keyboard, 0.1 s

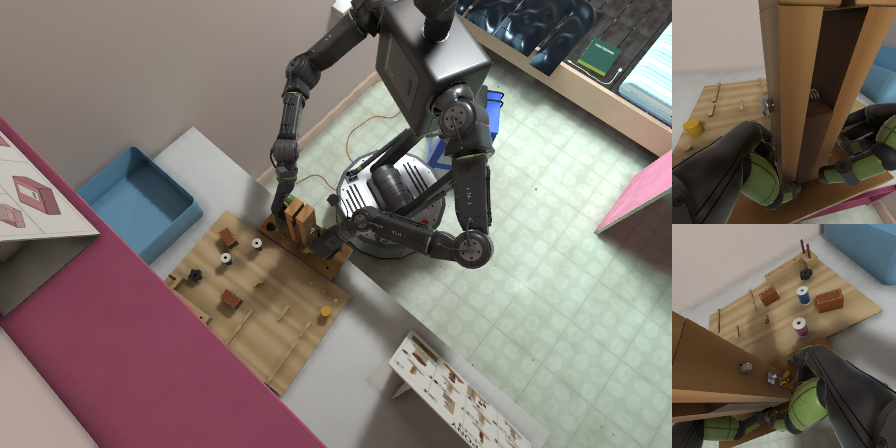R -106 1189 458, 58 56 -59, -81 42 -40, 48, tips 15 11 125, 15 104 123, 6 44 74, -10 41 66, -21 39 59. L -72 1224 417, -47 81 34, 58 0 82, 28, tips 15 -18 124, 16 -76 125, 7 -45 63, -11 -43 56, -22 -42 51. Base. Camera 1261, 1 93 36, 100 -1 0

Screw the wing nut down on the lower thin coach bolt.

R> x10 index 0 -2 0 L> x15 thumb 1 -1 -1
